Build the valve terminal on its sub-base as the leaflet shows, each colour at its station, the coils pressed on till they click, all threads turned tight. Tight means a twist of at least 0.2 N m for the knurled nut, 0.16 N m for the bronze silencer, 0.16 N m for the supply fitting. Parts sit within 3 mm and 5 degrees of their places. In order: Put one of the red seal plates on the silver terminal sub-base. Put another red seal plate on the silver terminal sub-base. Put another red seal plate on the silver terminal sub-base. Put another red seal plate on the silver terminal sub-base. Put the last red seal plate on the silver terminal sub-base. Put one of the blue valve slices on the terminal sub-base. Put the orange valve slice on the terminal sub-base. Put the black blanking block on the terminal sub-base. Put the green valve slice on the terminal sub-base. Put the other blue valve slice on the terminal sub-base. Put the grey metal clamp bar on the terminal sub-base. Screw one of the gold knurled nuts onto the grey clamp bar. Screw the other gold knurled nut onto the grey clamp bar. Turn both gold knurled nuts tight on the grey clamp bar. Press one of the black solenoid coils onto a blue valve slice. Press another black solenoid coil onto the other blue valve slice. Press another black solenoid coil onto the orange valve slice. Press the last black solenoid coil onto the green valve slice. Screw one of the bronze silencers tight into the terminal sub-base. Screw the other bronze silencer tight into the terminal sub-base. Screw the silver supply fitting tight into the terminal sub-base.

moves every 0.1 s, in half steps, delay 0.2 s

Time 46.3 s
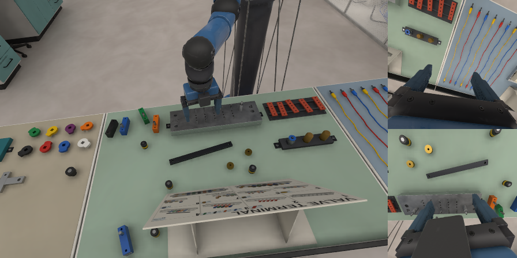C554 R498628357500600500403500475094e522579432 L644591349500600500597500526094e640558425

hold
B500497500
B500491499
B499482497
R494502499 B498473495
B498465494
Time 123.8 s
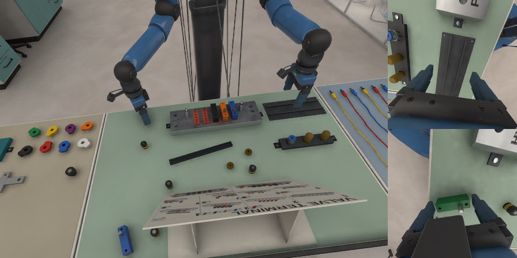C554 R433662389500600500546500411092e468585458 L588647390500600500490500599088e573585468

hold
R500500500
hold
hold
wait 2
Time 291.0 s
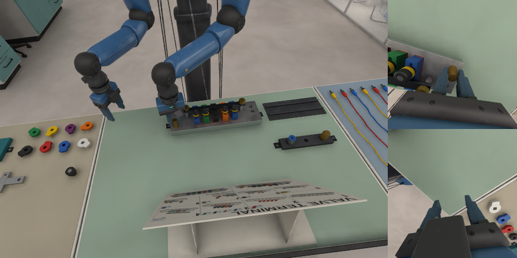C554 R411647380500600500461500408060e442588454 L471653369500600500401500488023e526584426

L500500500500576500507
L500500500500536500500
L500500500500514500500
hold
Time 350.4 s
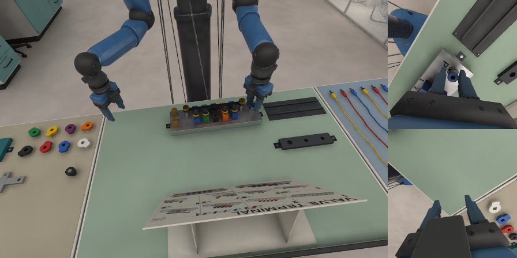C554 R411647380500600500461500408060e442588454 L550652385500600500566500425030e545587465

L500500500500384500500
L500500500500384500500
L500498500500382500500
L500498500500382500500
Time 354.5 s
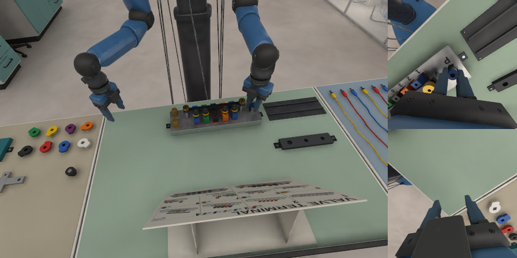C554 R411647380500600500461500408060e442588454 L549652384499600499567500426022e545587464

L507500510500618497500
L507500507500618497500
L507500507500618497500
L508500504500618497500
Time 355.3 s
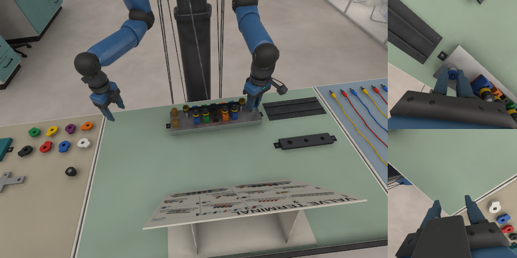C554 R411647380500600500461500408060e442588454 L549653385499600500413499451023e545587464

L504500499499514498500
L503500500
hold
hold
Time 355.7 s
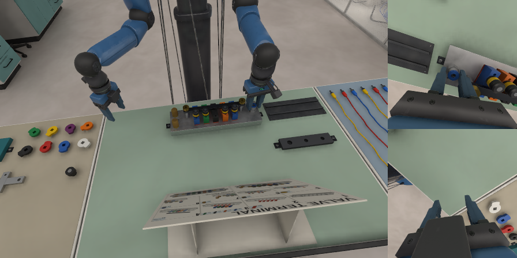C554 R411647380500600500461500408060e442588454 L550653385500600500403500476031e545587464

hold
hold
hold
hold
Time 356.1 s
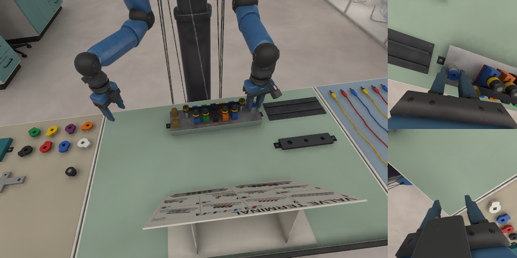C554 R411647380500600500461500408060e442588454 L550653385500600500403500476031e545586465

L500498500500450500500
L500498500500400500500
L500500500500384500500
L500500500500384500500
L500500500500382500500
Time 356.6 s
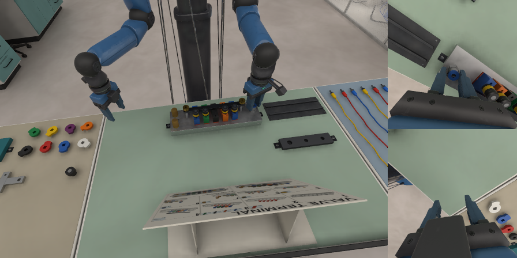C554 R411647380500600500461500408060e442588454 L550652385500600500419500442031e545586465

L500500500500382500500
L500500500500384500500
L500498500500382500500
L500498500500382500500
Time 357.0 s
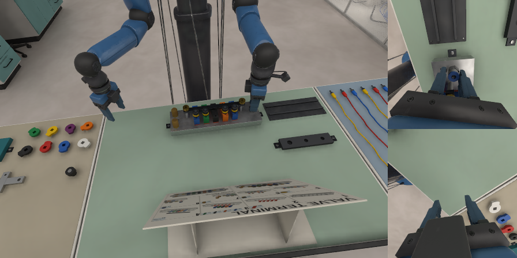C554 R411647380500600500461500408060e442588454 L550653385500600500494500400031e545586465

L498500501500382500500
L498500501500384500500
L500500500500384500500
L500500500500382500500
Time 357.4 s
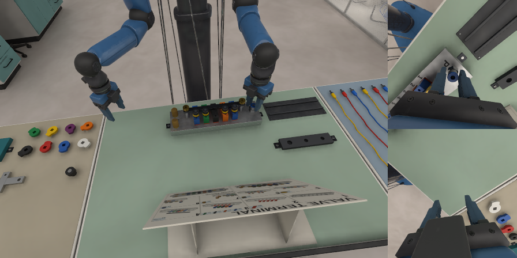C554 R411647380500600500461500408060e442588454 L550652385500600500574500433031e545586465

L500500500500382500500
L500500500500382500500
L500498500500382500500
L500498500498382501500
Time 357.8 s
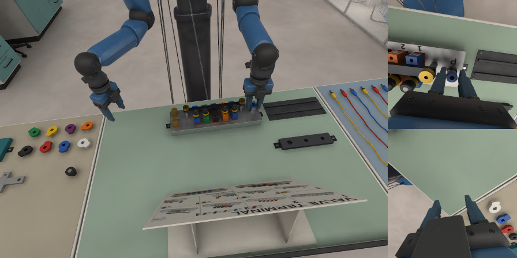C554 R411647380500600500461500408060e442588454 L550653385501600500599499516031e545587465

L500500500498382501500
L501500502500382500500
L500500500500382500500
L500500500500382500500
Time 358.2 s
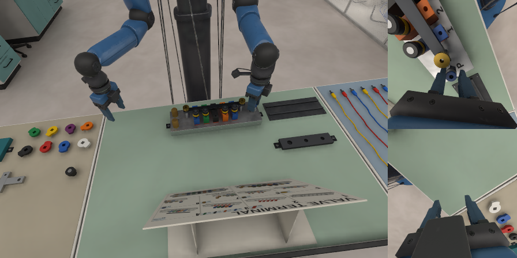C554 R411647380500600500461500408060e442588454 L550653385500600500549500587031e545586465

L500500500500382500500
L500500500500382500500
L500498500500384500500
L500498500500384500500
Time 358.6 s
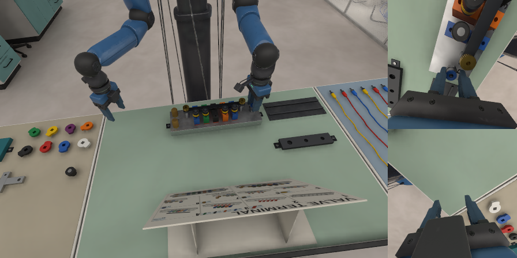C554 R411647380500600500461500408060e442588454 L550653385500600500462500592031e545587464

L500500500499390498482
L500500500499424498500
L500500500500462500500
L500500500500486500500
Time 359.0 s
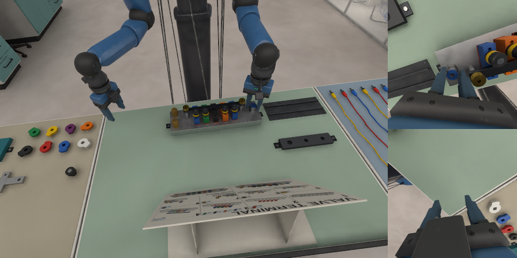C554 R411647380500600500461500408060e442588454 L550652385500600500405500531031e545587464

hold
hold
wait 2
L500500500500550500500
L500500500500600500500
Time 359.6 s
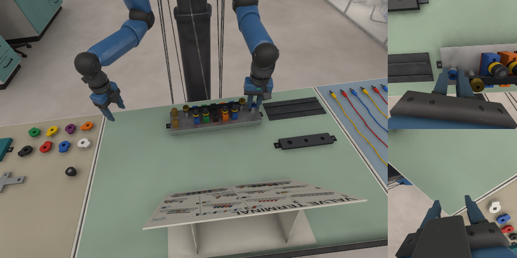C554 R411647380500600500461500408060e442588454 L550652385500600500401500514022e545587465

L500500500501616502500
L498500501501618502500
L497500502500618500500
L497500502500618500500
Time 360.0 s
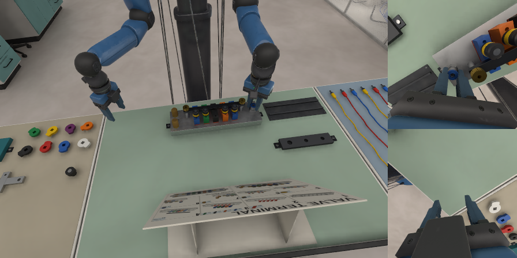C554 R411647380500600500461500408060e442588453 L550653385500600500425500567022e545587464

L496500505501618502500
L496500505501618502500
L495500506502618499500
L496500508502618499500
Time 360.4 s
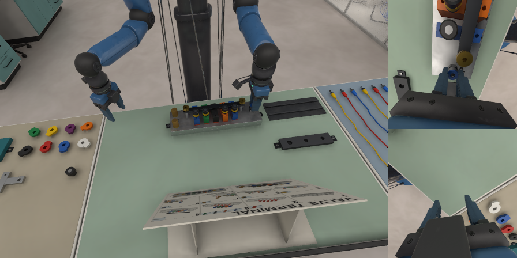C554 R411647380500600500461500408060e442588453 L550653384500600499506501600022e545587464

L497500510503618500500
L497500510503618500500
L498500511503618500500
L498500511503618500500
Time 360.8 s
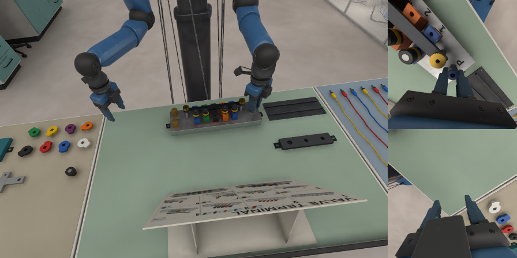C554 R411647380500600500461500408060e442588453 L550653384500600499582500558022e545587464

L499500513504618499500
L501500512503618498500
L502500513503618498500
L504500512503616498500
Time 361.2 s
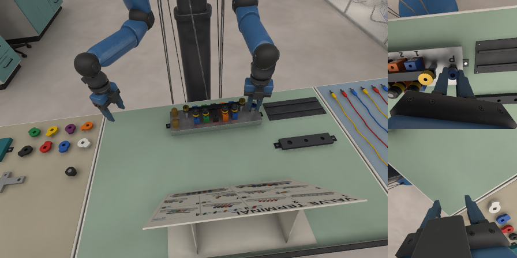C554 R411647380500600500461500408060e442588454 L549653384500600499596500472022e545587464

L505500511503616498500
L505500511500618497500
L506500508500618497500
L507500507500618497500
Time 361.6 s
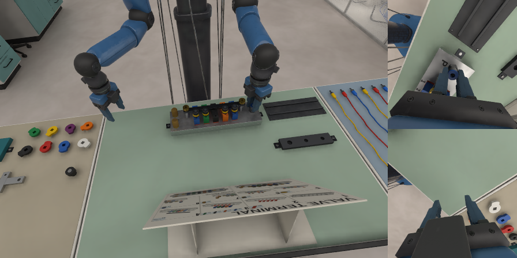C554 R411647380500600500461500408060e442588454 L549653384499600499538500408022e545587464

L507500507500618497500
L506500505500618497500
L506500505500616497500
L507500503500610497510
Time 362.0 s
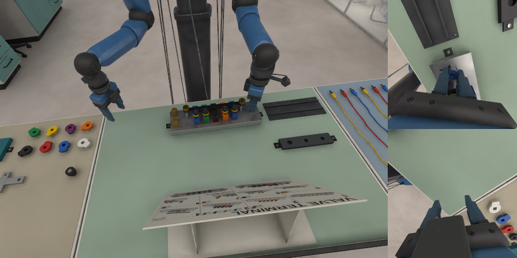C554 R411647380500600500461500408060e442588454 L549653385499600500451499413022e545587464

L504500502499576498508
L504500502499536498500
L504500502500514497500
hold
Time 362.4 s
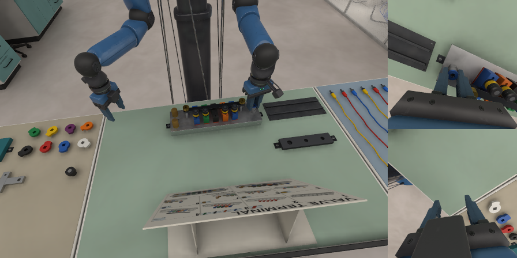C554 R411647380500600500461500408060e442588454 L549653385499600500405499470022e545587465

L500500500500500500500
hold
hold
L500498500
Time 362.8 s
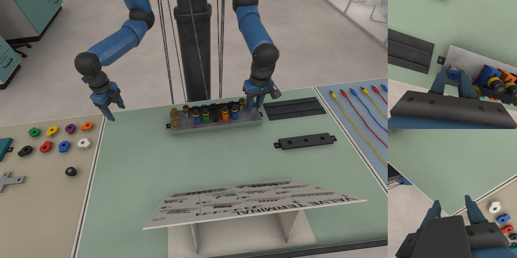C554 R411647380500600500461500408060e442588454 L550653385500600500403500476030e545587465

hold
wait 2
L500500500500450500500
L500500500500400500500
L500500500500384500500
